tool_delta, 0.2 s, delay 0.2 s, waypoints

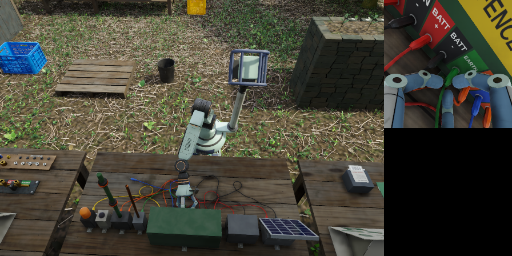R -33 1317 586, 9 57 -82, -95 -20 -25, 17, tips 0 -17 132, 14 8 133, -14 7 132. Base. Camera 1359, 0 74 67, 100 0 0

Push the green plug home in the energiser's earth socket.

R501504476494494505516t500494501i505503500m490507502 B500501500
